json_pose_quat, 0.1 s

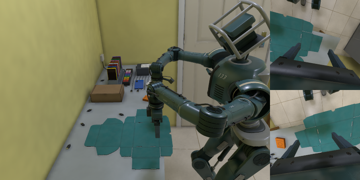R 426 -134 166, 1 0 -100, 1 100 0, 110. L 436 195 207, 0 0 -100, 0 100 0, 94. Base. Camera 446 1042 874, 8 -88 -48, -100 -6 -7
{"right": {"position": [0.426, -0.134, 0.166], "rotation": [0.004, 0.004, 1.000, 0.000], "gripper": 0.110}, "left": {"position": [0.436, 0.195, 0.207], "rotation": [0.001, 0.001, -1.000, 0.000], "gripper": 0.094}, "base": [0.000, 0.000, 0.000]}

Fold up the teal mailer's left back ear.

{"right": {"position": [0.426, -0.134, 0.165]}, "left": {"position": [0.431, 0.153, 0.183], "rotation": [0.001, -0.004, -1.000, 0.004], "gripper": 0.090}}
